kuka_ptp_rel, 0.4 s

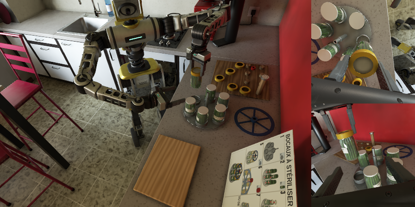R joints 78 21 -96 76 -8 42 -98, 473 113 1073, -14 98 -15, 99 15 0, 95. L joints 115 57 -99 109 107 -96 -14, 405 245 1127, 0 0 -100, -92 -40 0, 58. Torso joints 474. Base. Camera 1106 -112 1725, -68 12 -73, 27 96 -10

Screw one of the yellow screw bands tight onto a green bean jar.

R: PTP_REL {A1 -3.20, A2 -8.73, A3 0.84, A4 -4.98, A5 -0.65, A6 3.99, A7 -2.25}
L: PTP_REL {A1 2.91, A2 -0.18, A3 -3.49, A4 0.34, A5 0.92, A6 1.65, A7 43.49}
L: GRIP(44.8)
